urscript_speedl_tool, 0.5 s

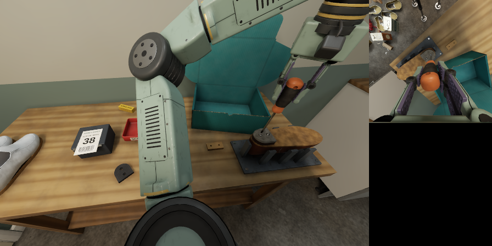R 264 190 289, 2 100 3, -84 1 54, 33. Base. Head -4 46. Camera 498, 0 72 69, 100 0 0

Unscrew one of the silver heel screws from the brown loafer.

speedl(in_tool([0.006, -0.003, 0.018, -0.01, 0.00, -0.73]), a=5)
rq_move(205)
set_base([0.000, 0.000, 0.000])
set_head([0.00, 0.00])
